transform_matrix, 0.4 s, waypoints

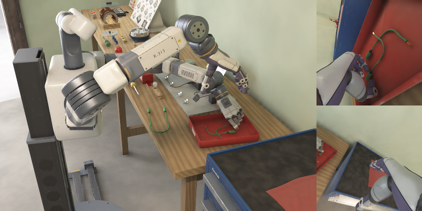R 503 -396 357, 0 0 -100, 100 0 0, 96, tips 15 -12 123, 21 106 124, 4 106 125, -13 107 122, -28 104 102. L 695 -85 -5, 47 0 -89, 0 100 0, 14, tips 18 -26 107, 17 -66 107, 7 -43 69, -10 -40 59, -22 -41 54. Base. Camera 167 -1274 839, 14 85 -50, 99 -17 -2
right matrix: 0.000 1.000 0.000 0.503 1.000 0.000 0.000 -0.396 0.000 0.000 -1.000 0.357; gripper: 0.096; thumb: 0.015 -0.012 0.123; index: 0.021 0.106 0.124; middle: 0.004 0.106 0.125; ring: -0.013 0.107 0.122; little: -0.028 0.104 0.102
left matrix: -0.885 -0.001 0.465 0.695 -0.002 1.000 -0.001 -0.085 -0.465 -0.002 -0.885 -0.005; gripper: 0.014; thumb: 0.018 -0.026 0.107; index: 0.017 -0.066 0.107; middle: 0.007 -0.043 0.069; ring: -0.010 -0.040 0.059; little: -0.022 -0.041 0.054
base: 0.000 0.000 0.000

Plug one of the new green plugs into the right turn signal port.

right matrix: 0.000 1.000 0.000 0.503 1.000 0.000 0.000 -0.396 0.000 0.000 -1.000 0.358
left matrix: -0.884 -0.003 0.468 0.695 -0.002 1.000 0.003 -0.085 -0.468 0.002 -0.884 -0.001; gripper: 0.012; thumb: 0.017 -0.028 0.106; index: 0.017 -0.066 0.108; middle: 0.007 -0.043 0.074; ring: -0.010 -0.040 0.064; little: -0.021 -0.040 0.059
